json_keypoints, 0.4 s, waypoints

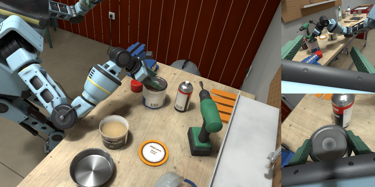R 596 -418 1036, 76 -6 -65, -9 -100 -1, 82. L 434 50 1220, -7 -100 -7, -91 9 -40, 110. Camera 275 -1130 1658, 25 70 -67, 96 -29 5
{"right": {"points": [504.8, -410.1, 1113.1, 600.4, -366.7, 1035.8, 591.7, -468.3, 1035.2]}, "left": {"points": [442.8, 169.0, 1228.7, 374.9, 55.6, 1194.7, 493.7, 43.6, 1246.2]}}

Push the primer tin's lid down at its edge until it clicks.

{"right": {"points": [499.8, -400.4, 1145.3, 593.0, -352.7, 1066.6, 585.6, -457.4, 1064.4]}, "left": {"points": [444.1, 167.9, 1228.9, 376.1, 54.6, 1194.8, 494.9, 42.4, 1246.2]}}
